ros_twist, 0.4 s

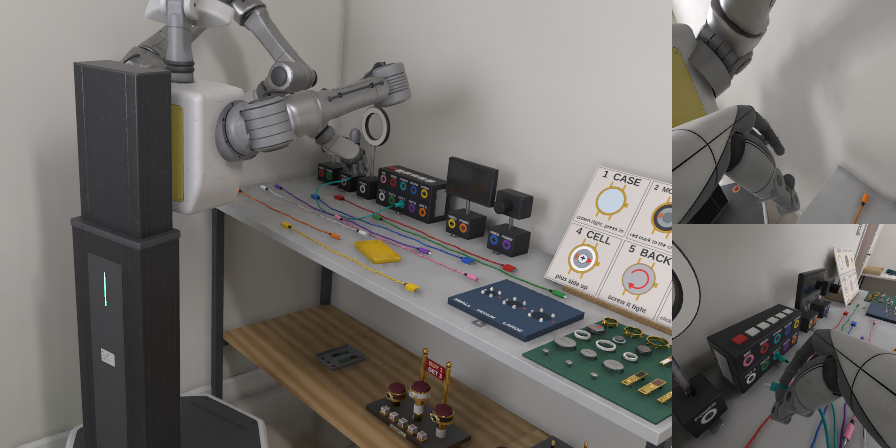R 654 -117 107, 50 2 -87, 4 -100 0, 0, tips 18 40 122, 19 60 124, 7 49 68, -11 47 60. L 348 79 257, 40 42 -82, 72 -70 0, 17, tips 16 -27 122, 18 -74 123, 7 -47 80, -11 -44 71. Base. Camera -1124 -1238 655, 79 53 -32, 57 -82 6

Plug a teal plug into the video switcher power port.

right_twist: {linear: {x: -0.039, y: -0.178, z: -0.002}, angular: {x: 0.00, y: 0.07, z: -0.61}}
right_gripper: {position: 0.000}
right_thumb: {thumb_x: 0.000, thumb_y: 0.000, thumb_z: 0.000}
right_index: {index_x: 0.000, index_y: 0.000, index_z: 0.000}
right_middle: {middle_x: 0.000, middle_y: 0.000, middle_z: 0.000}
right_ring: {ring_x: 0.000, ring_y: 0.000, ring_z: 0.000}
left_twist: {linear: {x: 0.000, y: -0.001, z: 0.000}, angular: {x: 0.00, y: 0.00, z: 0.00}}
left_gripper: {position: 0.016}
left_thumb: {thumb_x: 0.000, thumb_y: 0.000, thumb_z: 0.000}
left_index: {index_x: 0.000, index_y: 0.000, index_z: 0.000}
left_middle: {middle_x: 0.000, middle_y: 0.000, middle_z: 0.000}
left_ring: {ring_x: 0.000, ring_y: 0.000, ring_z: 0.000}
cmd_vel: {linear: {x: 0.000, y: 0.000}, angular: {z: 0.000}}
